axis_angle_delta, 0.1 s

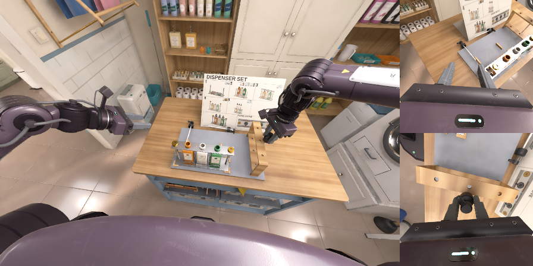R 500 -238 1049, 0 3 -100, 95 31 1, 31. L 454 275 1128, 59 -49 -64, -64 -77 0, 50. Base. Camera 130 11 1512, 61 8 -79, 13 -99 0

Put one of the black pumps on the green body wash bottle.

right position: 0.0 0.0 3.7; rotation: 0.55 -0.81 -0.19 0.1; gripper: 0.0
left position: 0.0 0.0 0.0
base: 0.0 0.0 0.0
